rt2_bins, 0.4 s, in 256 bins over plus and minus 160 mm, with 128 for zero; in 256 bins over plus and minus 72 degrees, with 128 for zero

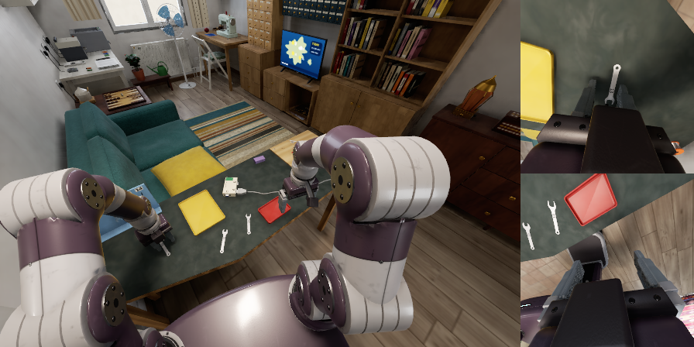R 316 -267 183, 0 0 -100, 0 -100 0, 94. L 416 208 31, -1 0 -100, -40 92 1, 41. Base. Camera 17 -28 716, 65 -24 -73, -34 -94 0

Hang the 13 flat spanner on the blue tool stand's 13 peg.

0 128 128 128 128 128 128 0 118 135 117 128 127 131 199 128 128 128
